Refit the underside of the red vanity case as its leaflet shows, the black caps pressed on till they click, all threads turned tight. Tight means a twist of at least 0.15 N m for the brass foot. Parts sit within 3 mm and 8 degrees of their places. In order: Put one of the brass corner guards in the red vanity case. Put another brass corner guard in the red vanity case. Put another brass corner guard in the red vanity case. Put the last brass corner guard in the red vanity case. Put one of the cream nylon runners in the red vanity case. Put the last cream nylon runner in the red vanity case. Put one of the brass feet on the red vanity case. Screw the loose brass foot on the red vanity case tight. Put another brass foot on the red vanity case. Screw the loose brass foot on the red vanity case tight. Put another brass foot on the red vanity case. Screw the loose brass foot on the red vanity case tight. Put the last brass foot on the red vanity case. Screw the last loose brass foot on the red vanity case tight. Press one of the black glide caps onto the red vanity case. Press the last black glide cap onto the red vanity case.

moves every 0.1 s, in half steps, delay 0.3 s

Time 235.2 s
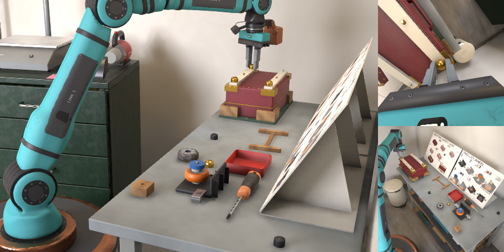C519 R562600707499600500447499585022

R497496501498638499500
R497496501498638499500
R497496501498626499500
R498496499500606500500
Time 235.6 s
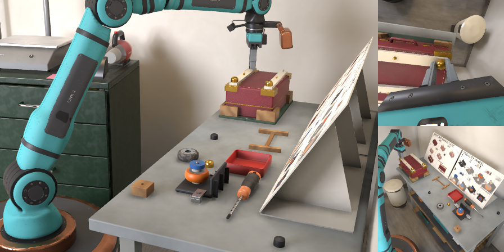C519 R562600707500600501521499598022

R498496499499588502500
R498496499499578502500
R497496501499568502500
R497496501500552500500
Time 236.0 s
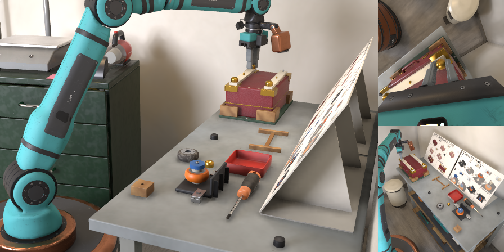C519 R562600707500600500581499559022

R497496501500538500500
R497496501500528500500
R498496499500526500500
R497496501500526500500
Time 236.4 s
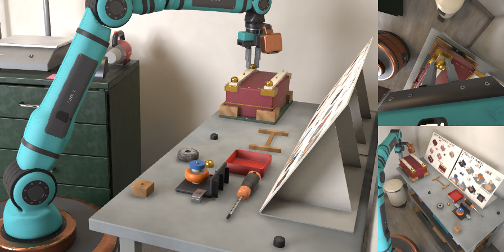C519 R562600707500600500594500533023

R497496501500526500500
R497496501500524500500
R497496501500524500500
R498496499500524500500
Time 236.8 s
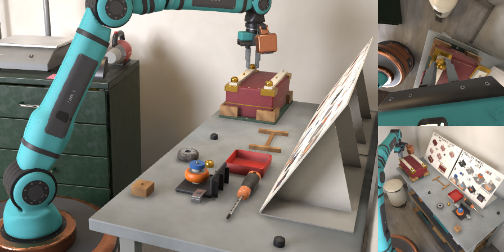C519 R562600707500600500598500519023

R497496498500524500500
R497496498500524500500
R497496501500520500500
R497496501500514500500
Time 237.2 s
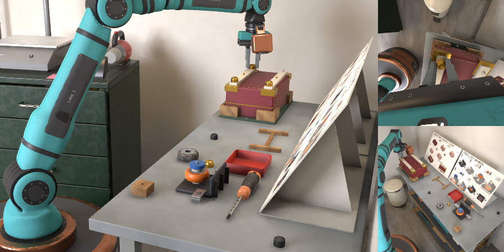C519 R562600707500600500600500506023

hold
hold
hold
R497496501500516500500
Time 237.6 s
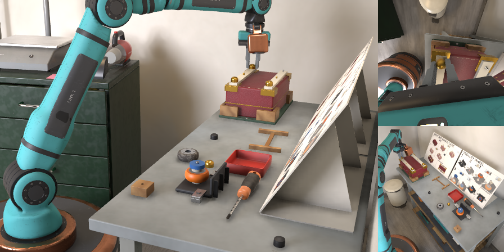C519 R562600707499600500600501496022

R497496501500532500500
R497496501498550499500
R498496499498556499500
R497496501500488500500
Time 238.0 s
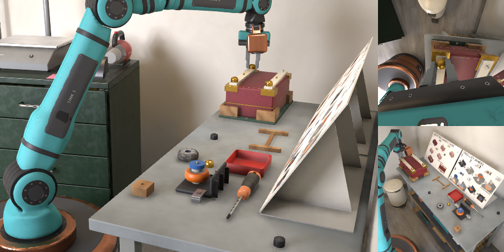C519 R562600707499600500599501486022

hold
hold
hold
hold
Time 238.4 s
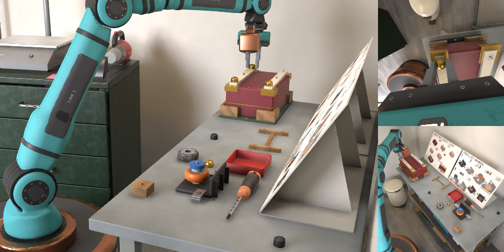C519 R562599707499600500599501485022

R498498499501512498500
R498498499501528498500
R498498499499544497500
R498498499498548499500
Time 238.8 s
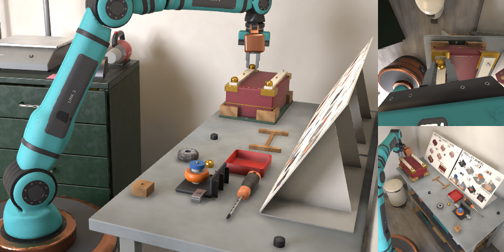C519 R562599707500600500599500485022

R497498501500536500500
R497498501500522500500
hold
hold
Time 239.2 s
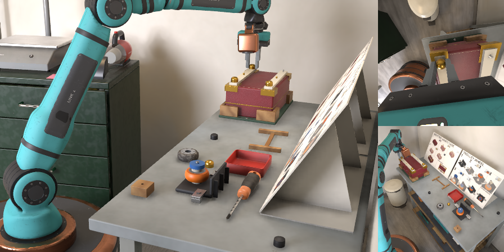C519 R562599707500600500594500465023

hold
hold
R497496501500502500515
hold
hold
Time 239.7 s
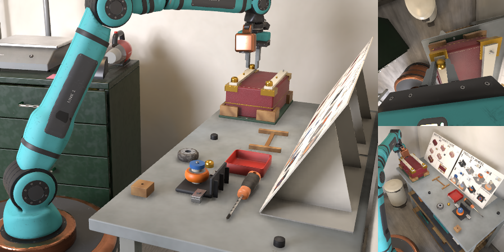C519 R562599707500600500592500462023

hold
hold
hold
R493470496
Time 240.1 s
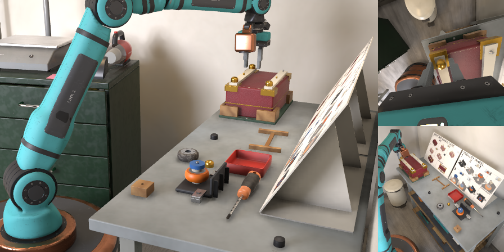C519 R562599707500600500592500461038

R485444491
R449428469
R411432446
R382446421500498500500
R371460403498494499500
R384478383498486496500
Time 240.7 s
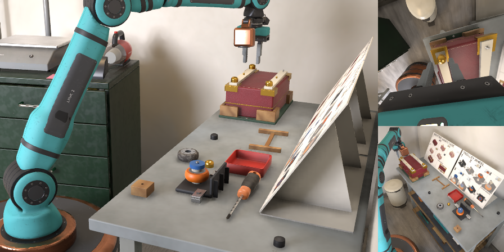C519 R556591703500600500592500461038

R403494364494478494500
R429510347491470492500
R451522337489462491500
R469530331486458492500
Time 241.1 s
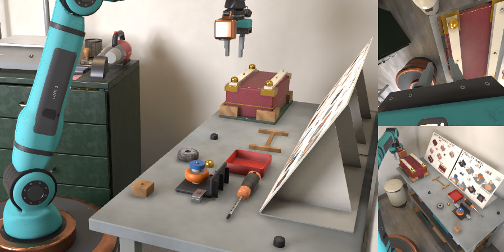C519 R539586689502600500594498465038

R477532329485456491500
R480534329483456490500
R480534329483456490500
R480534329482456491500
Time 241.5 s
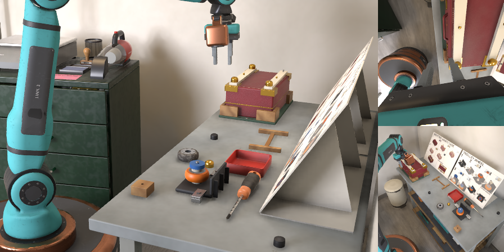C519 R531591659507600495599492488038

R481534327482456491500
R481534327481456493500
R481534327479456492500
R481534327478456494500
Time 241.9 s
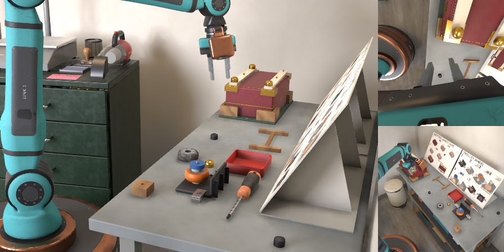C519 R529596635513599490599488510038

R481534327478456494500
R481534327477458495500
R481534327477458495500
R483534328475458494500
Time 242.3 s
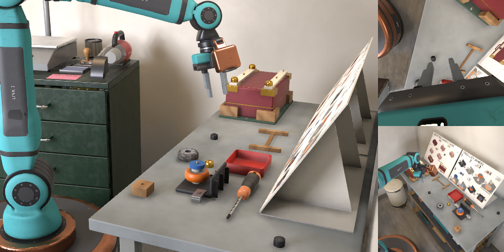C519 R526603605521596483591487538038

R483534328474458496500
R483532335476460497500
R485528348478464498500
R488522378480472498500
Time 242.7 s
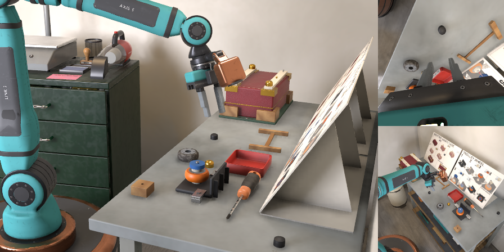C519 R523609577528593478579491560038

R489514409485480498500
R493510438488486500500
R495506457491490499500
R498504473
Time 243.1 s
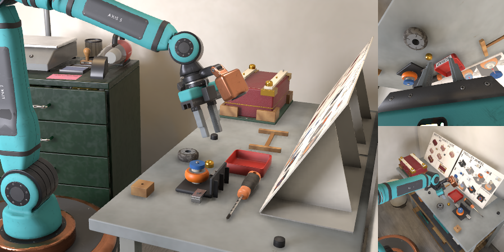C519 R521613556533591474567497574038

hold
hold
hold
hold
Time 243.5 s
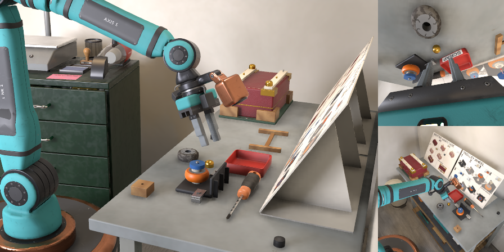C519 R520614551534590472564500577038

R497496501
R497500501
R497518498500502500500
R497538493
R498554492500504500500
R497558493
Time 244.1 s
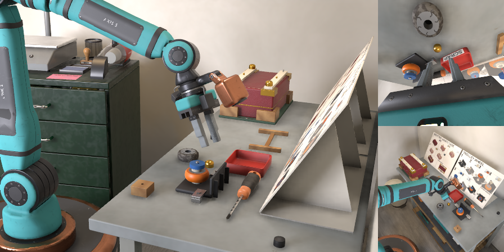C519 R520615550534590472564500577038

R498552496
R498542499
R497528501
hold
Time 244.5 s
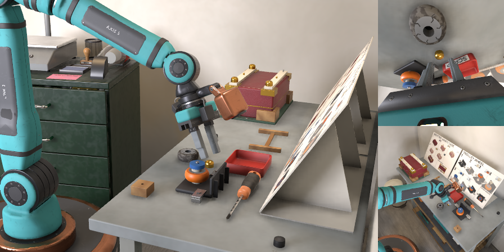C519 R520624549534590471566500575038

hold
hold
hold
R498498499500500500462
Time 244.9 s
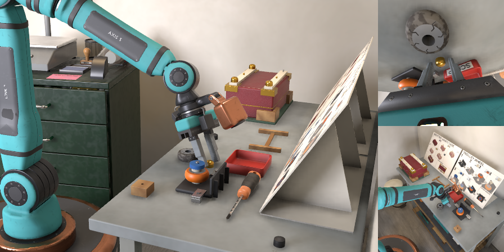C519 R520628549534590471566500575038

hold
hold
hold
hold
hold
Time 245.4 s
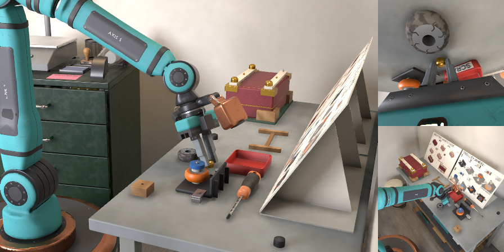C519 R520628549533590471566500575023

R497470501
R500442504500498500500
R508412529501490503500
R523400558501482505500
R540410597502470508500
R554430626503460511500
R562448645504452512500
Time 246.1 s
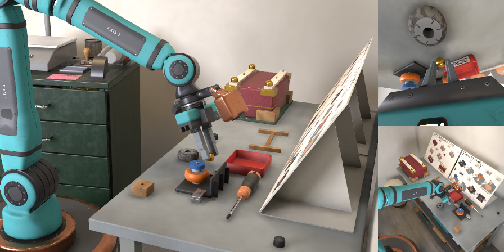C519 R521619551533590472564500577023

R564456653504448512500
R564458656505446510500
R564460656506446509500
R564460656508448507500
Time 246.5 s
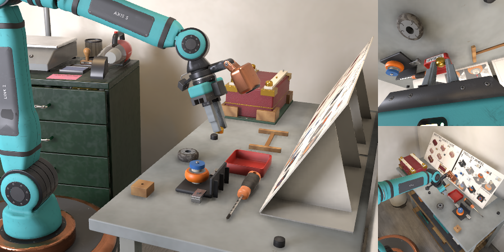C519 R530608570533592480546503589023

R564460656507448504500
R566458657507448504500
R566458657506446501500
R566458657506446501500
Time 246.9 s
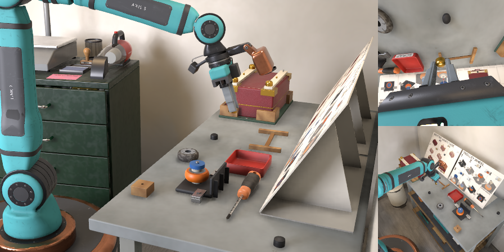C519 R540602595532594491518503598023

R564458656507446500500
R564458656508446498500
R564458656508446495500
R564458656509448494500
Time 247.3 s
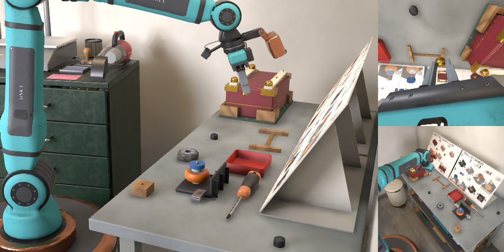C519 R551595620531595503489501599023

R564456656507448492500
R564456656508448491500
R564456656506448490500
R565462654507448488500
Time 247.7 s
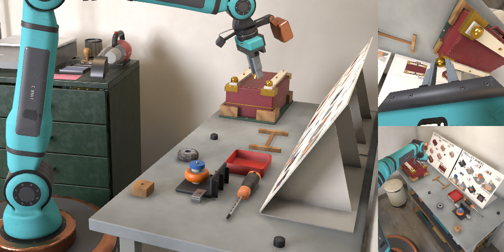C519 R563588647530594516457498590023

R570468655507452488500
R576488649507460488500
R580512642505470491500
R578542622504482493500
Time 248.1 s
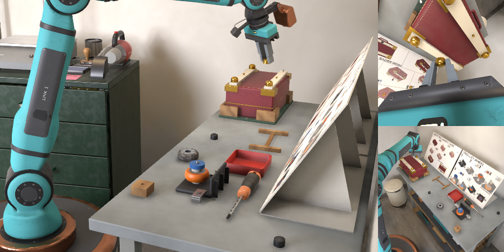C519 R573582672529592527433499575023

R569562598
R548568564
R528562535
R510544515
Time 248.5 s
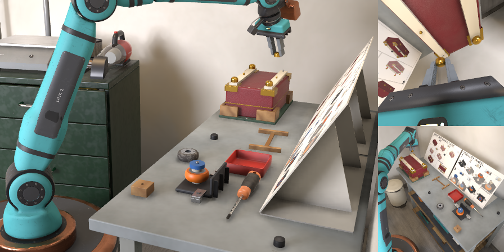C519 R585585691528590533424500565023

hold
hold
hold
hold
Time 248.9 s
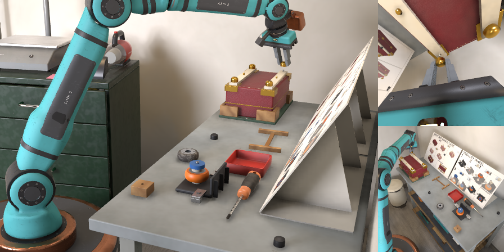C519 R590595697529590534424500565023

R498500499500498500500
R498502499
R498504499
R497506501
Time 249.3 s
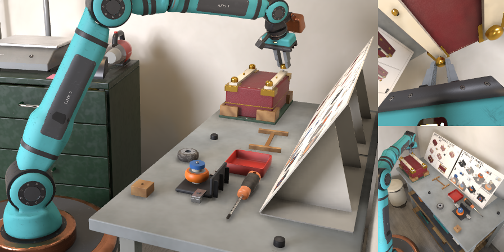C519 R590595697529590534424500565023

R497506501
R496508500
hold
hold
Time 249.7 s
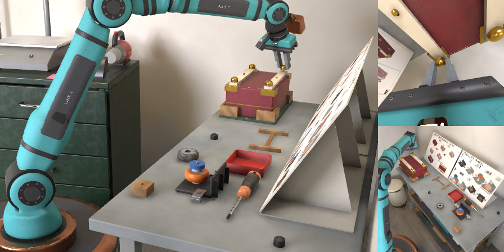C519 R590597697529590534423500564023

hold
R497498501500500500511
hold
hold
hold
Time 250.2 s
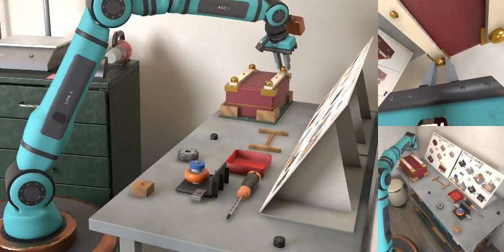C519 R590598697529590534423500564023

R497498498490500508500
R495500497475500522500
R495502497456488534500
R495502497440468541500
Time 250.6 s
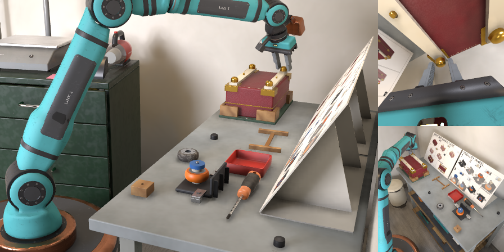C519 R590598697528590533423500564034

R494500494442440535500
R496498495456412522500
R495496497475392511500
R495494497488382504500
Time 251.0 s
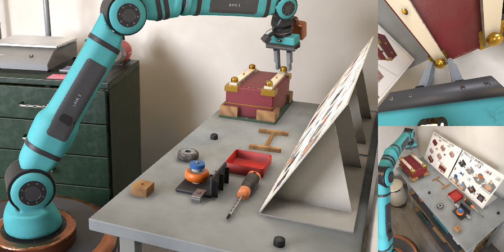C519 R589599697507599510415501553034

R497496498495378501500
R498498499497378501500
R498498499499378502500
R497498501500378500500
